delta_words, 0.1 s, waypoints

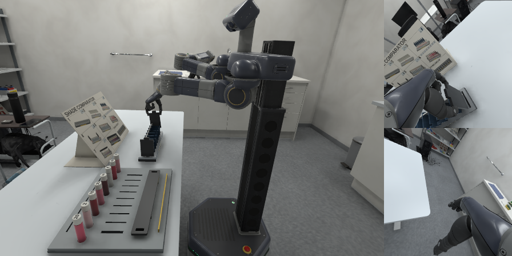R 30 284 1627, 0 100 0, -78 0 63, 96, tips 15 -12 123, 21 106 124, 4 106 125, -13 107 122, -28 104 102. L -218 400 1179, 10 99 -3, 99 -10 2, 39, tips 15 -10 125, 15 -83 126, 6 -45 63, -10 -42 56, -22 -42 51. Base. Camera 550, 1 38 92, 100 -4 0

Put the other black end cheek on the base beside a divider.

R near 1t500500500 L down 7 tipaway 0 close 15t500481498i502519498r500500500l501501502 B501499500
